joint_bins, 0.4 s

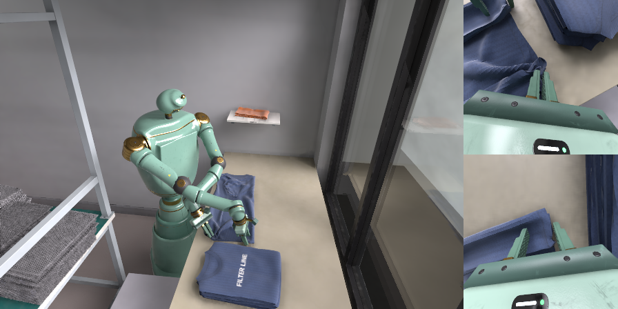R joints 67 -7 -60 24 72 -70 -160, 628 -28 816, 22 19 -96, 45 -89 -7, 49. L joints 63 -15 -101 64 52 -94 -68, 467 -132 825, 60 4 -80, -14 -98 -16, 6. Torso joints 361. Base. Camera 1222 -916 1877, -55 69 -47, 78 62 1

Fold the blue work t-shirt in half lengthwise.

127 130 127 134 126 126 133 92 128 128 128 129 128 128 128 16 128 128 128 128
